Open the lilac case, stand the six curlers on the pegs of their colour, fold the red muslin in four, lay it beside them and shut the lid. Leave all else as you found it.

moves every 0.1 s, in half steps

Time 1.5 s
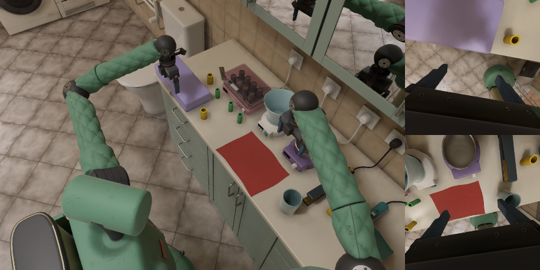C554 R572737408500600500548500413110e586699284 L454750502500600500549500413110e341750492

R499498497 L499496497
B500503503
B499510510
B498519519
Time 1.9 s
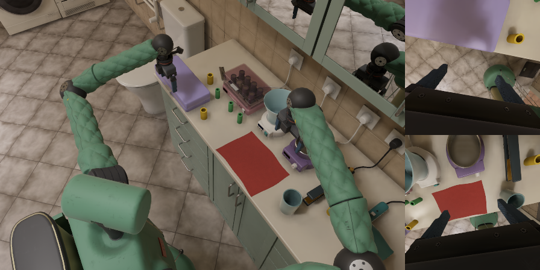C554 R569737414499600500550500414110e585699288 L449749504500600500551500414110e337750492

B498528528
B497536536
B496541542
R501496494 B495546548
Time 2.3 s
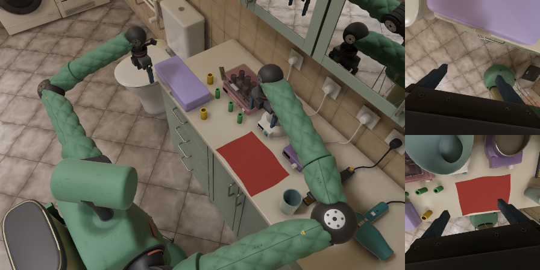C554 R546737445500600500560500420110e578699318 L416750521500600500560500420110e310750495

B495548549
B495547548
B495547548
B495542543
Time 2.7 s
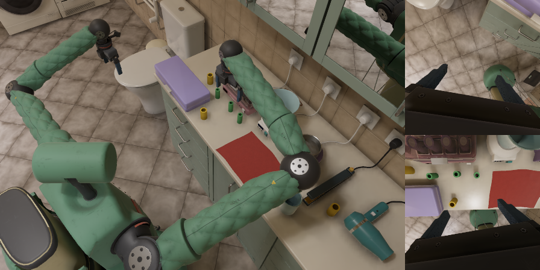C554 R514737477500600500570500429110e564699356 L375750534500600500571500429110e273750494

B496536537
B497528529
B499518519
B500508509
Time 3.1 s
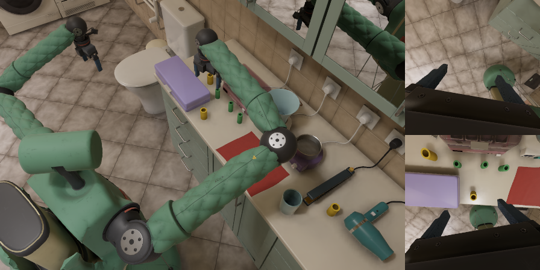C554 R495737492500600499576499434110e552699378 L352750539501600500576499435110e251749491

hold
hold
hold
hold
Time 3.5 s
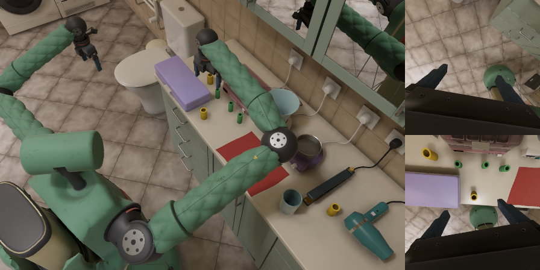C554 R496737492500600500576500435110e551699380 L352749539500600500576500435110e249749491

hold
hold
hold
hold
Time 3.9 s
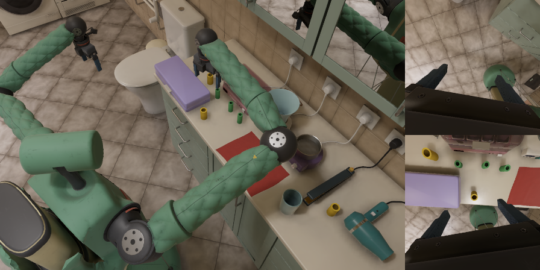C554 R496737492500600500576500435110e551699380 L352750539500600500576500435110e250749491

hold
hold
hold
hold
L502498496
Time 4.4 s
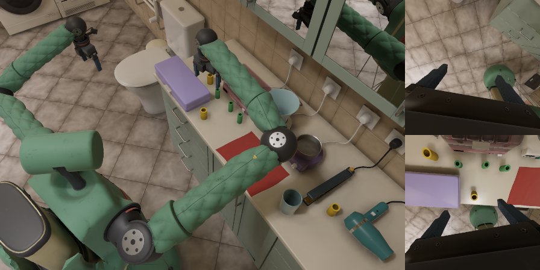C554 R496737492500600500576500435110e551699380 L352750539500600500576500435110e250750491

hold
L501498498
L501500498501500498500
hold
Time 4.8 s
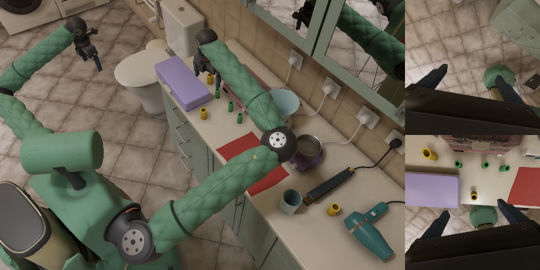C554 R496737492500600500576500435110e551699380 L353750539501600500576500435110e250750491

L504500497
L504502497501498498500
L504504497
L503504499499500497500
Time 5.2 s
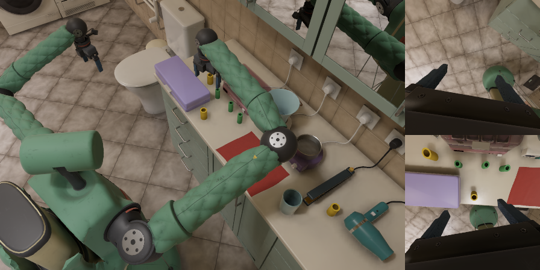C554 R496737492500600500576500435110e551699380 L353751539502600501577499436110e249751491

L505502498499500497500
Re497506510 L505504498e504504505
L505504498501498498500
L505506498
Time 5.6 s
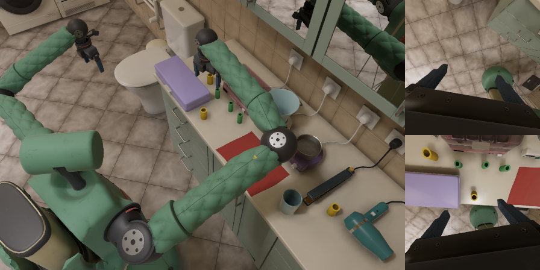C554 R496737492500600500576500435110e551699380 L354753540503600500577498436110e250752491

L507508499499500497500
L507506499500500496500
Re497506510 L508506498e504506505
L508508498502500496500
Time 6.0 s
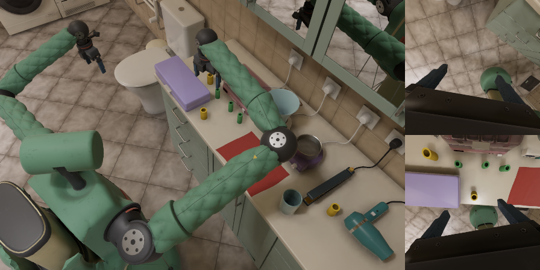C554 R496737492500600500576500435110e551699380 L356755540505600500577496436110e250754491

L512508499
L512510499500500496500e506504506
L512510499500498496500e506508506
L512510499500498496500e506506506
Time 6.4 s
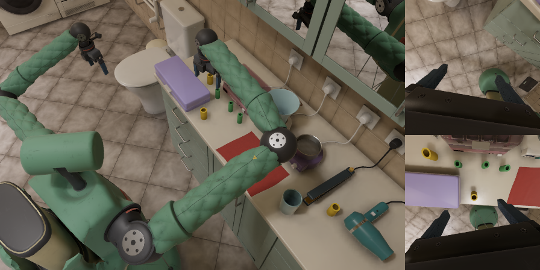C554 R496737492500600500576500435110e551700380 L358758541508600501577494437110e251757492

L514508499500500496500e506500506
L515512497500500496500e506504506
L517510498500500496500e506500506
L517512498500500496500e504500505
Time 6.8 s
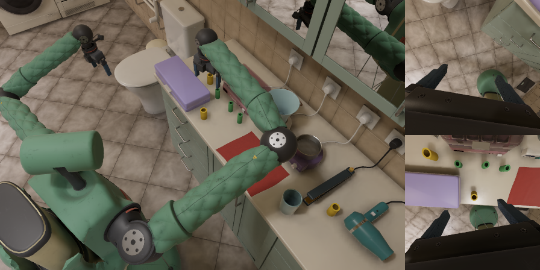C554 R496737492500600500576500435110e551699380 L362761541511599500577492437110e252759493

L517510498500500496500e504498505
L520512497500500496500e504498505
L522510498503500495500e506498506
L522512498503502495500e510504507
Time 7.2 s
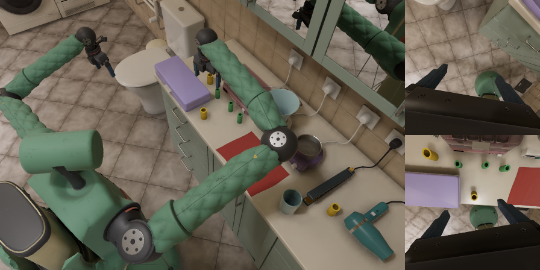C554 R496737492500600500576500435110e552699380 L366764541515599501577489437110e253761494

L522512496500502496500e509504509
L525510495500502496500e509498512
L525510495501502494500e509498509
L527508496501502494500e510500510
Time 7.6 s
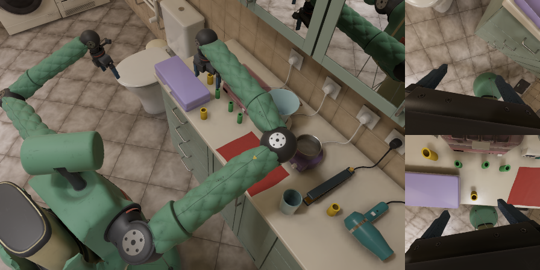C554 R496737492500600499576500435110e551700380 L371767541518598501575487436110e255764495

L528508495500502496500e512500511
L529512493500502496500e514504512
L531510494501502494500e514506512
L531510494501502494500e517514514
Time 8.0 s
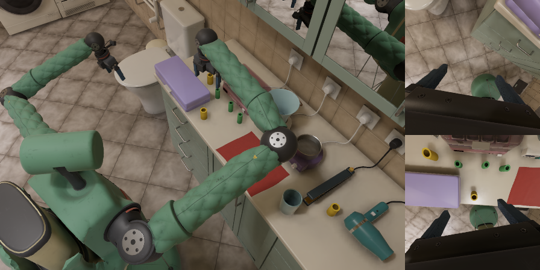C554 R496737492500600500576500435110e551699380 L378770541522598501574484434110e258764497

L533506493503502495500e523518517
L533506493503502495500e525516518
L534508491501502494500e525516518
L534506491501504494500e526518519
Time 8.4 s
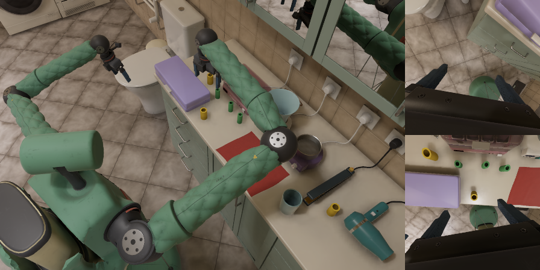C554 R496737492500600500576500435110e551699380 L385773540525597502572482433110e261764500

L537504490e525516520
L537502490502504496500e525512520
L537502490503504495500e526512519
L540502490503504495500e528512520
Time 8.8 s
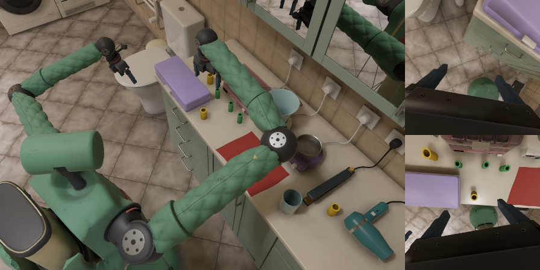C554 R496737492500600500576500435110e551699380 L394774538528596502570481431110e265765504

L538502489502504496500e530510521
L538502489502504496500e524504520
L538502489503504495500e525500518
L536500488505504496500e525502518
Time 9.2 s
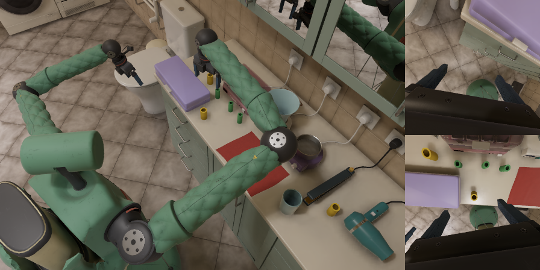C554 R496737492500600500576500435110e551699380 L402775536531595503567480428110e270765507

L536496488504504497500e528498520
L537498486504504497500e530498521
L536498488504504497500e526496519
L534498487504504497500e525494518
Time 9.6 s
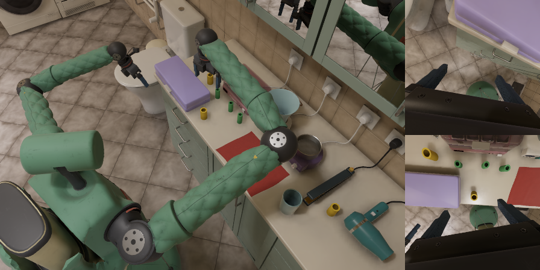C554 R496737492500600500576500435110e551699380 L410776534533594504564481426110e274763511

L534496487502504496500e523492517
L533496486504504497500e523490517
L533496486504504497500e527490517
L530496487504504497500e524488515
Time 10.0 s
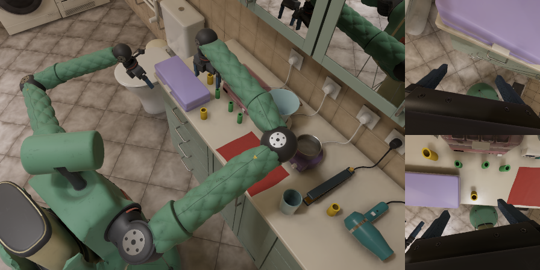C554 R496737492500600500576500435110e551699380 L417776532535594505562482424110e279760514

L529496488504504497500e522484514
L527496487505504498500e522486514
L527494487505504498500e522486514
L525494486505504498500e525482513
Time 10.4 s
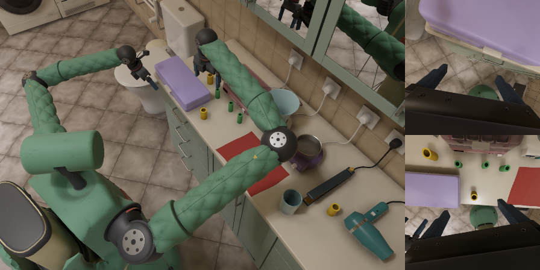C554 R496737492500600500576500435110e551699380 L423776530536593507559483421110e282755516

L525494488e525478513
L522494489503504499500e523482512
L519496490504504500500e517484511
L519496490505502498500e518480509
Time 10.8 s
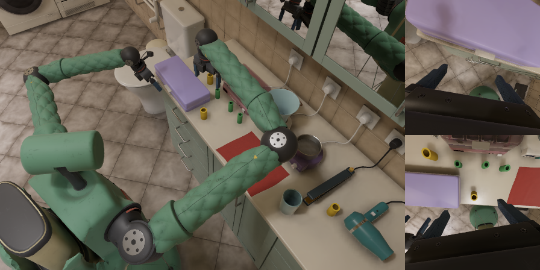C554 R496737492500600500576500435110e551699380 L428775528536593509557486419110e285751518

L519492490505502498500e519478510
Re497504510 L517494489504502500500e518478509
Re495508513 L516496491504502500500e518478509
Re497508510 L514494494504502500500e517478507
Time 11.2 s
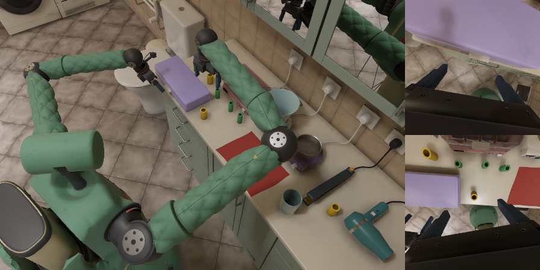C554 R496737492500600500576500435110e551699380 L432775526537592512556488418110e288745520

L513494493504502500500e517478507
L510494494504502500500e515482506
L510494494504502500500e513478505
L509494496504502500500e513480505
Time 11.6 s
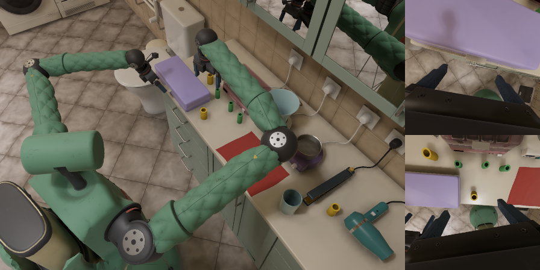C554 R496737492500600500576500435110e551699380 L435775526537592514555491417110e290740520

L507494495504502500500e512480504
L507496495e512482504
L506494497504500500500e510478503
L506494497504500500500e510480503
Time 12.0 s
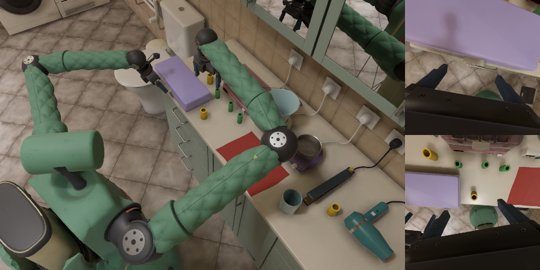C554 R496737492500600500576500435110e551699380 L436774525537592516554493416110e291735520

L504494497504500500500e508482502
L502494496e512484502
L502494496504502502500e510484503
L504496497e510484503
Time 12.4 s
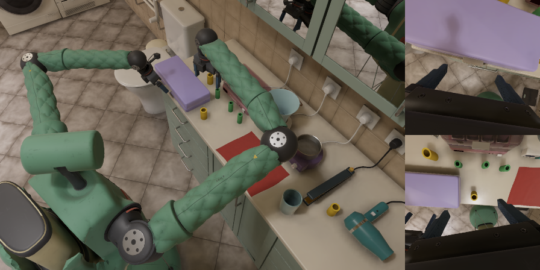C554 R496737492500600500576500435110e551699380 L437774525536591518554496416110e291731520

L503496499504500500500e508486502
Le508490502
L501494498
L501494498502500501500e508486502
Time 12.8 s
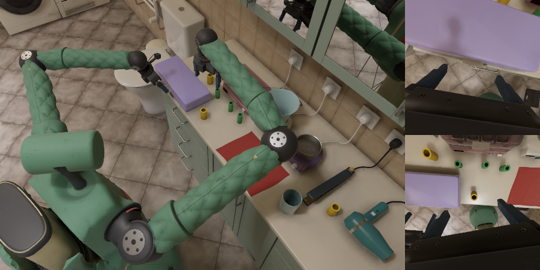C554 R496737492500600500576500435110e551699380 L437773526536591520554497416110e292728520

Le506484501
L501494498503500499500
hold
L501496498502500501500e510490503
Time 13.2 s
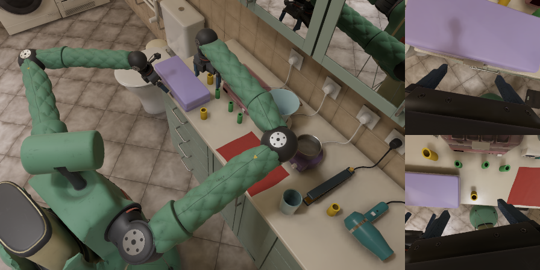C554 R496737492500600500576500435110e551699380 L437773526536591521554498416110e291726519

Le510488503
L499494497502500501500
hold
hold
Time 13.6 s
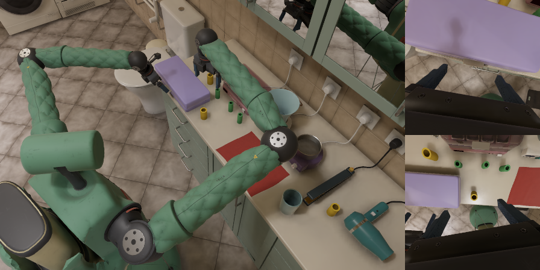C554 R496737492500600500576500435110e551699380 L437773526536591522554500416110e292724519

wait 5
L500494496
hold
hold
hold
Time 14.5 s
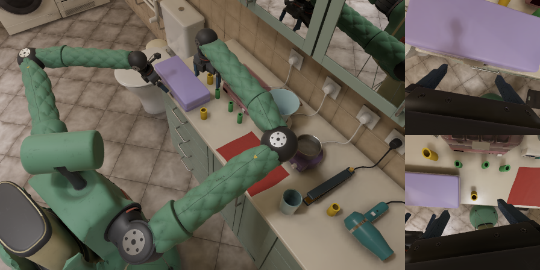C554 R496737492500600500576500435110e551699380 L437773526536591522554500416110e292724519

R501510519501504498460
R504526543504508497460
R505544571505510496460
R504556589505514496475
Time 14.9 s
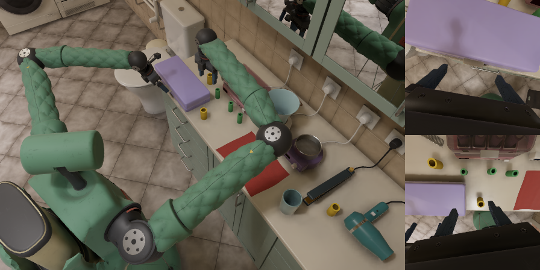C554 R496744504502600501571499430070e548701386 L437773526536591522554500416110e292724519

R505562600506516494500
R508562600506516494500
R508562600507516492500
R507560597508516493500
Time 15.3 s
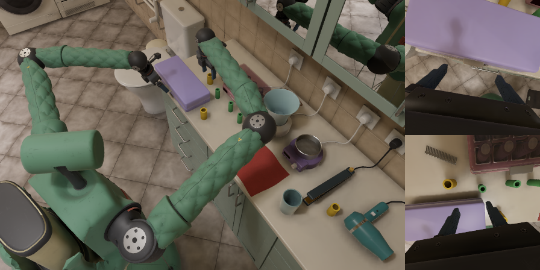C554 R498758526507600504562499422060e539708403 L437773526536591522554500416110e292724519

R506560599508516493500
R508558595507514495500e433540582
R506546574506512494500e441534568 Le506496501
R504530552505508496500
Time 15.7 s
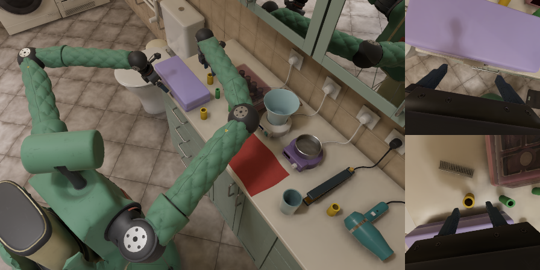C554 R499770545511599506554499416060e528714417 L437773526536591522554499416110e292723519

R501512523504504497500
hold
hold
R501496498
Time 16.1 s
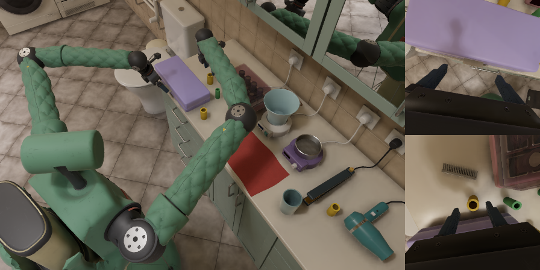C554 R499771547512599507553500415060e526716419 L437773525536591522554500416110e292723519

R500498500
R498512499
R499526497
R500534496502500501500
